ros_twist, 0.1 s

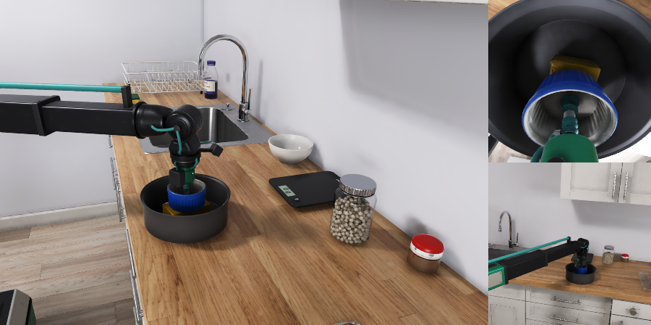R 815 -503 965, 0 0 -100, 60 -80 0, 40. Camera 642 -1285 1420, 34 85 -41, 93 -36 4

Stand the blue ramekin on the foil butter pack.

twist: {linear: {x: -0.005, y: 0.002, z: 0.150}, angular: {x: -0.23, y: -0.37, z: 0.00}}
gripper: {position: 0.040}
